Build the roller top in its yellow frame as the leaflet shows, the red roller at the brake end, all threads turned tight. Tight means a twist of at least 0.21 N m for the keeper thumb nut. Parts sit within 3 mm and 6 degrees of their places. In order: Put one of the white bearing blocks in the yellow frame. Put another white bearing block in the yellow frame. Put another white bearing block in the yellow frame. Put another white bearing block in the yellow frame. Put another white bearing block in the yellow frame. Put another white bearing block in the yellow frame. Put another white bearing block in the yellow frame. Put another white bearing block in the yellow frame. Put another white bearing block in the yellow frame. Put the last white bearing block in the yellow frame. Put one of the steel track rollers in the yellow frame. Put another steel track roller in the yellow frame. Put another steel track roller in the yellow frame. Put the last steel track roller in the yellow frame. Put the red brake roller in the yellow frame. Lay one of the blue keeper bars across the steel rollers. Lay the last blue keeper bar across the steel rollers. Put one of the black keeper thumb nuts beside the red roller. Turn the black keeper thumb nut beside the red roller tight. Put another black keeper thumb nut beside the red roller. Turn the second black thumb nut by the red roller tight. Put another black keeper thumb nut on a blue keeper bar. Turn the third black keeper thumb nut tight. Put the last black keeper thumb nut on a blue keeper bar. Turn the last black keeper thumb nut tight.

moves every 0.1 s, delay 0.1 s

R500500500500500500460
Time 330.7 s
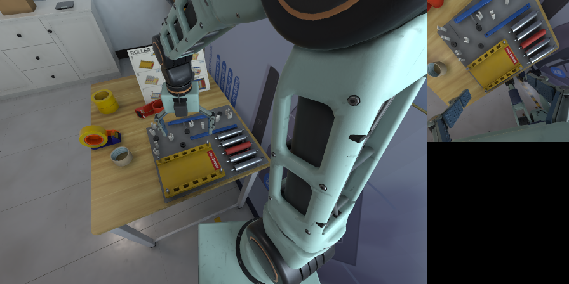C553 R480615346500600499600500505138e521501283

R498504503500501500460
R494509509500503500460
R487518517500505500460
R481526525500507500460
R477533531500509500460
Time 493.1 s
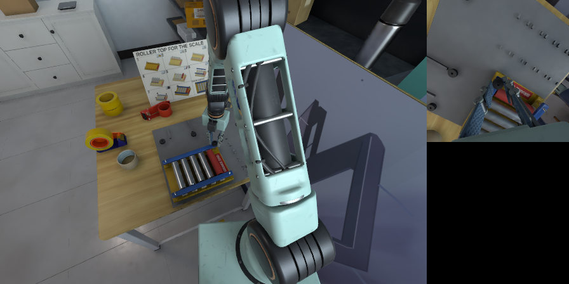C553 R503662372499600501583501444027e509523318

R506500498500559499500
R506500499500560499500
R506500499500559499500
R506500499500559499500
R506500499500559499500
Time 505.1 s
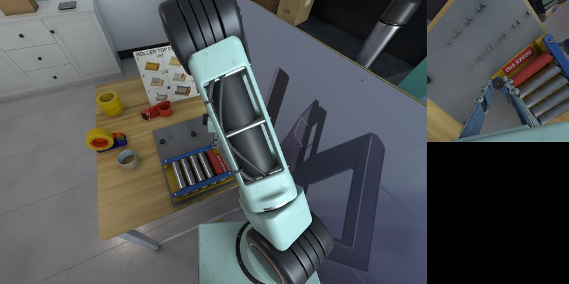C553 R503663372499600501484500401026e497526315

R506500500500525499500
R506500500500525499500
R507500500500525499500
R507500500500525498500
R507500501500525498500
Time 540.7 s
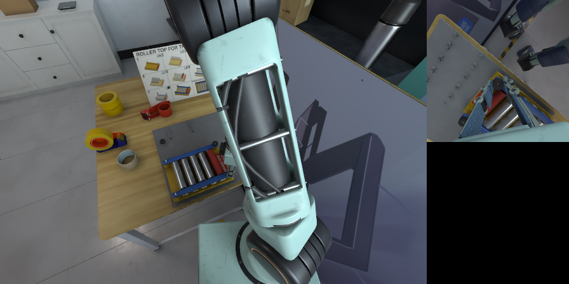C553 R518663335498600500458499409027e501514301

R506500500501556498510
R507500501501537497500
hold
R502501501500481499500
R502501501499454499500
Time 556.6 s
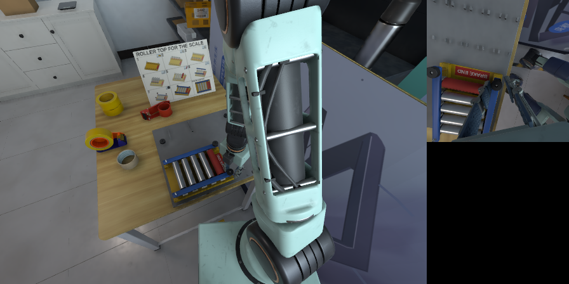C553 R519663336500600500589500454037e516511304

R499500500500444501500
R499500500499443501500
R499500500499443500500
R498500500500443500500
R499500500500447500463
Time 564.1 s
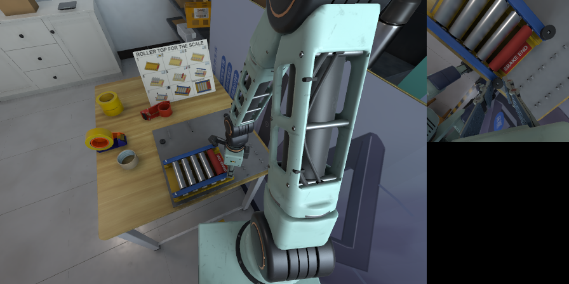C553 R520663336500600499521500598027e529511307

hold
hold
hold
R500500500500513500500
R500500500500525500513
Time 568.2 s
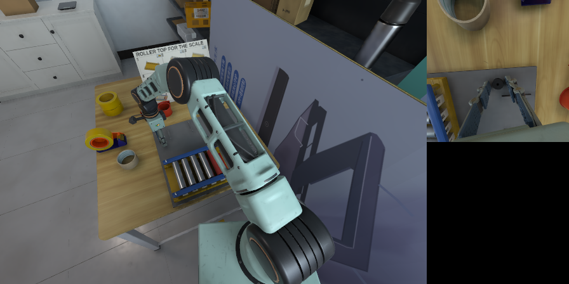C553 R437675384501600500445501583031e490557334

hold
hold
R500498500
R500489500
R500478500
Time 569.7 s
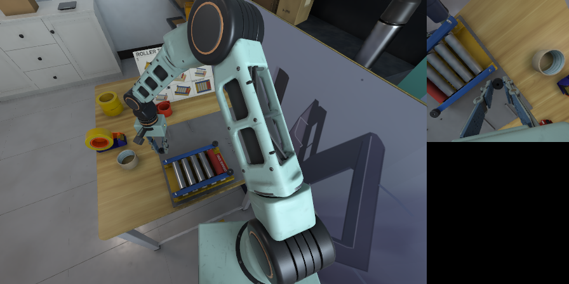C553 R447655354500600501401500488027e507529324

R505506485499484499500
R502509494499494500500
hold
R500502500
hold
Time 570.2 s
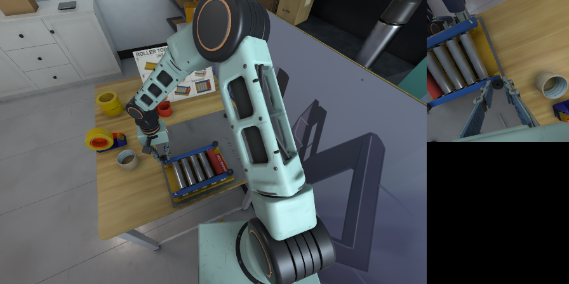C553 R449658350500600500404500474027e508529324

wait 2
R501501500
R503502501
R504503501
R502504501
R501505500
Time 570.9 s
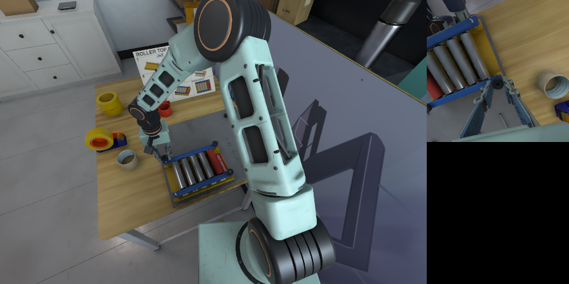C553 R450659350500600500404500474027e508529325

R500505500
R500505500
R500506500
R500507500
hold
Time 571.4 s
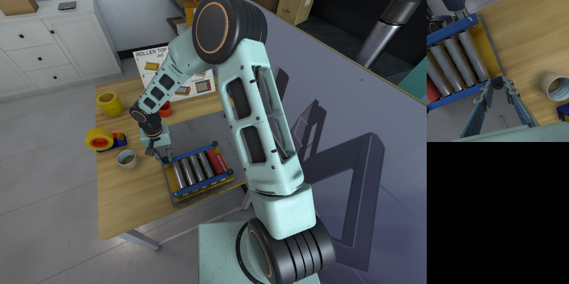C553 R450662350500600500404500474027e507531326

hold
R501501501500525500500
R501501501500550500500
R502501501500558499500
R503501501499559499500
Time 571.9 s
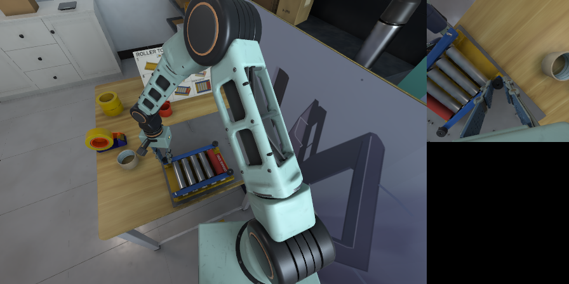C553 R450662350500600500405500532027e503529322

R503501501499559499500
R504501501500560499500
R504501501500560498500
R504501501499559498500e480497483
R504501500500559499500
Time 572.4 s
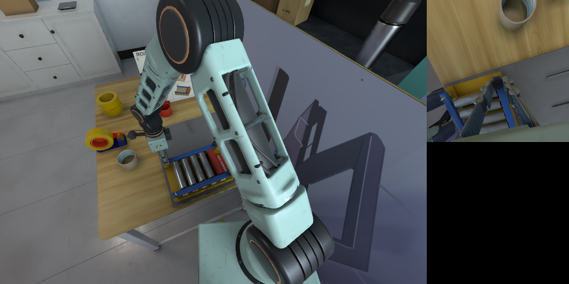C553 R449662350499600499486501599027e495526314

R504501500500560498500
R505501500499559498500
R505501500499559499500
R504501500500559499500
R504501500500560499500
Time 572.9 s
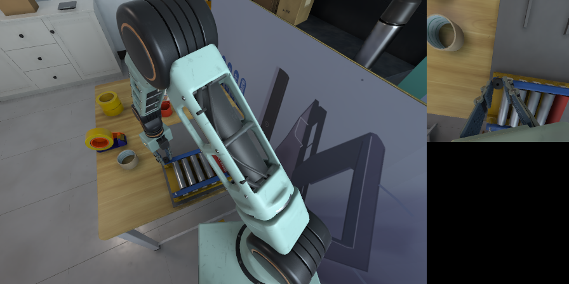C553 R449662349498600500583501556027e486525306

R504501501500560499500
R504501501500559499500
R504501501500560499500
R504501502500560500500
R504501502500560500500
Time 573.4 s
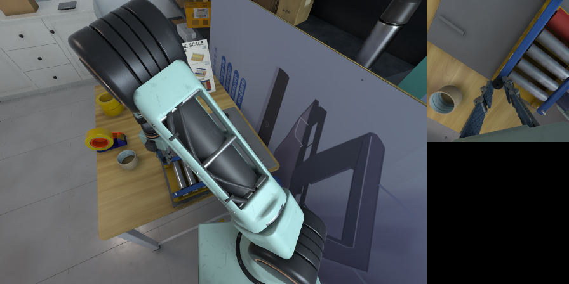C553 R449662349498600500586502449027e478527297

R504501503500560499500
R504501503501560499500
R505501504501560499500
R505501505501559499500
R505501505501555498510
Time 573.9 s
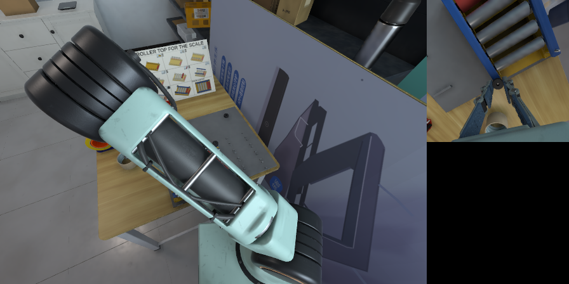C553 R448662349499600500503500400027e471530291

R505501505502538498500
R503500504502514499500
R502498502501481499500
R502497501500454499500
R502496501500442499500e515488512
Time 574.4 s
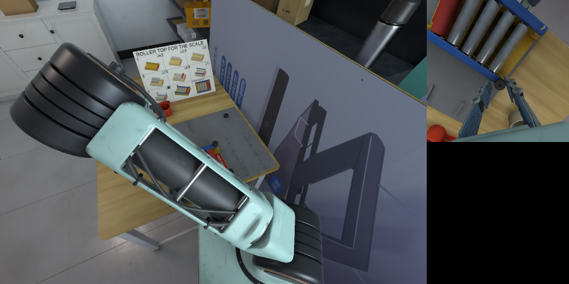C553 R450662350500600501491501400037e469532289

R501497500500440500500e516489513
R499500499499440500500
R499500500499441500500
R499499499500442500500
R499499499500442500500
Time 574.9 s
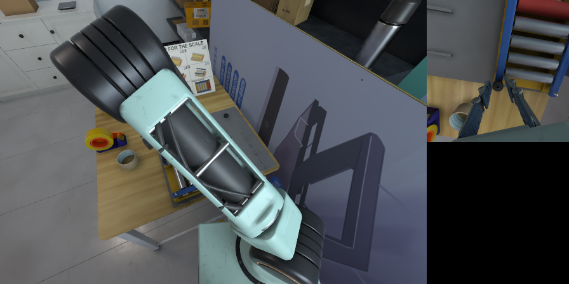C553 R450662350499600501586501450037e478527297

R499500499500442500500
R499500500500442500500
R500500499499441499500
R500500499499441499500
R499501500500441500500e513500514
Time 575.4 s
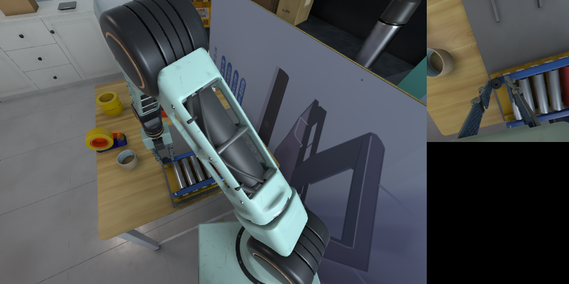C553 R450662350500600499583501556037e487525306

R499500500500441501500
R499500499499442500500
R500500500500442500500
R500500499500442500500
R500500499500442500500
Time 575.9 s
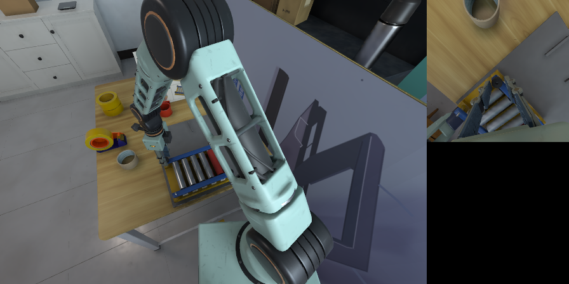C553 R450662350500600499485501599037e495526314

R499500500500442500500e512504512
R499500499500442500500
R499500499500441500500
R500500499500441500500
R500500500500442501500
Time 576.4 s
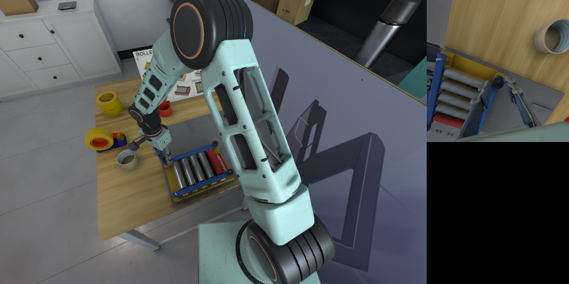C553 R450661350502600500405502531037e502528321

R499500500500445501486
R500501499500464500500
R500500499500483500500
R500500500500494500500
hold
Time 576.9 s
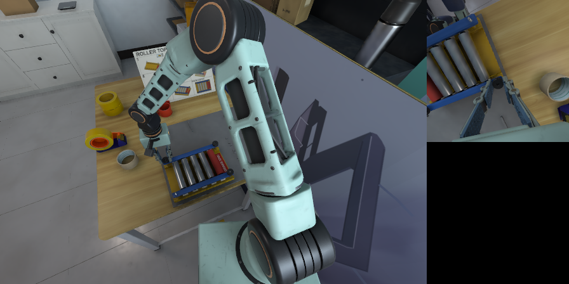C553 R450661350501600500404501473027e507530325

R500500500500500500495
hold
R500500500500505500500
R501500500500526500500
R501500500500547500500
R501500500500557500500e483493485
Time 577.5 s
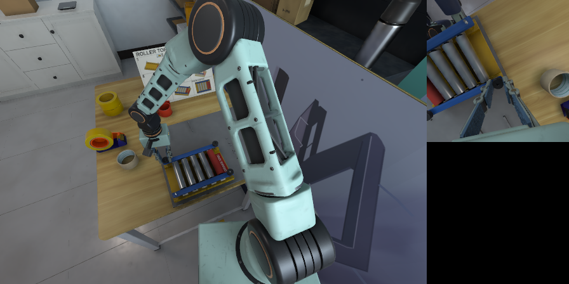C553 R450661350501600500400501500027e504529323

R501500500499558500500
R502500501499559499500
R502500501500559499500
R502501501500559499500
R503501501500559499500
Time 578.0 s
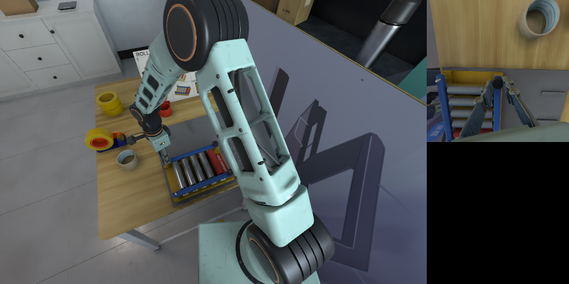C553 R449662350500600499446501584027e498527317

R503501501500559499500
R503501501499559499500
R504501501499559499500
R504501501499559499500
R504501501500559499500
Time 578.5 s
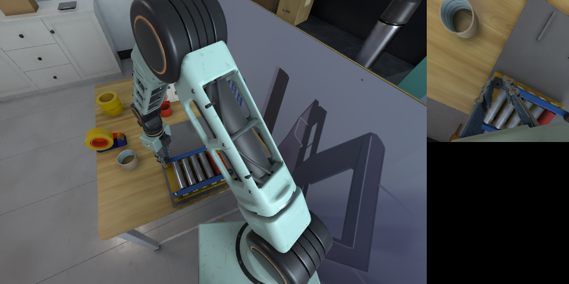C553 R449662350498600499561502579027e489525308

R504501501500560499500
R504501502500558499500
R505501502500558499500
R505500502500559499500
R505500502500559499500
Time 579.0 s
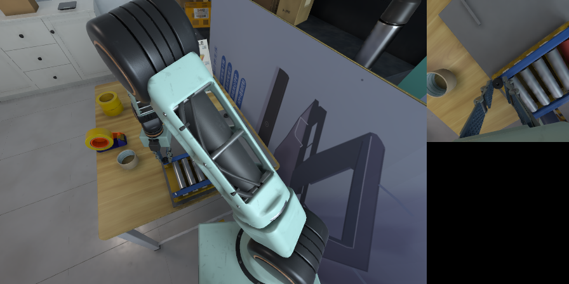C553 R449662349498600500598502480027e480526299

R505500502501559499500e480507481
R505500502501559499500e480508480
R505500503501559499500e481509482
R505500503501559499500
R505500504501559499500
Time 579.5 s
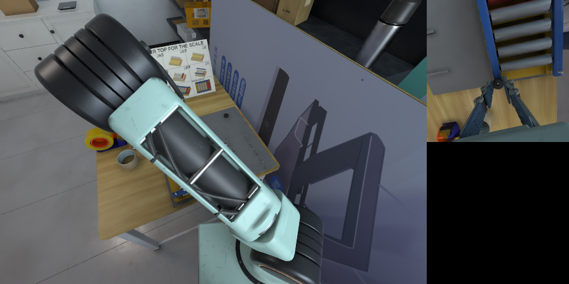C553 R449662349499600500524501403027e471530290

R505500504501555499510
R505500504501537498500
R505500504501513498500
R502501502501481499500
R502501502501454499500
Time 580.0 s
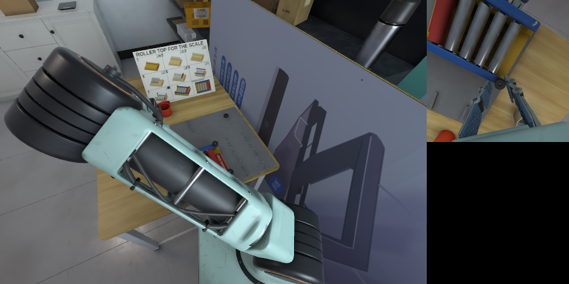C553 R449662349500600500464500407037e467533287

R501501501500442499500
R500500500499439499500
R499500499499440500500e515492515
R499500500500441500500
R499500499500441500500
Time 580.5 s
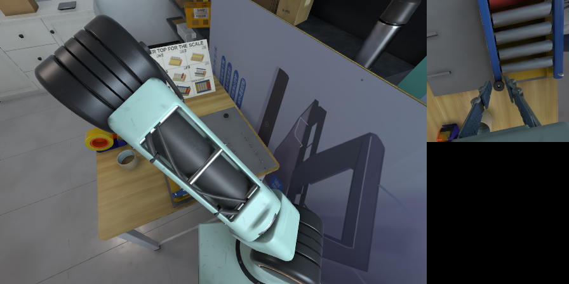C553 R450662350499600501565501424037e475528295

R499499500499441500500
R500500499499442500500
R499500500500442500500
R499500499500441500500
R499500499499441500500
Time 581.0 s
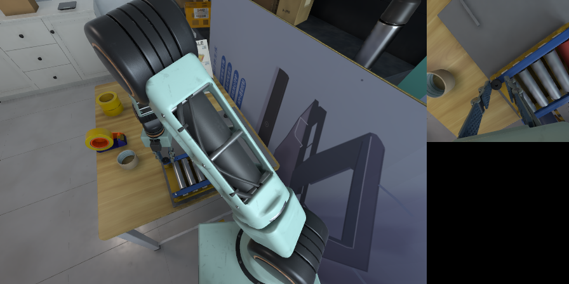C553 R450662350499600500597501525037e485525304

R500500500499441500500
R500500500500441500500
R499500499500442500500e511501511
R499500499500441500500
R499500499500442500500
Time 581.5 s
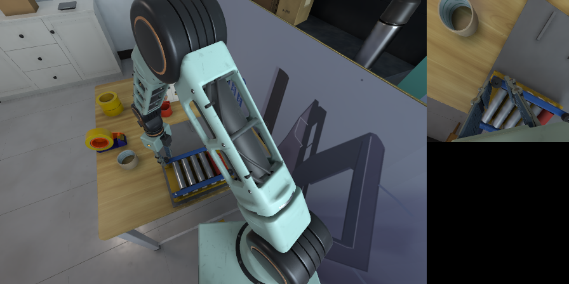C553 R450662350500600499519501598037e493526312

R500500499500441500500
R500500499500441500500
R500500500500442500500
R499500500500442501500
R499501499500441501500
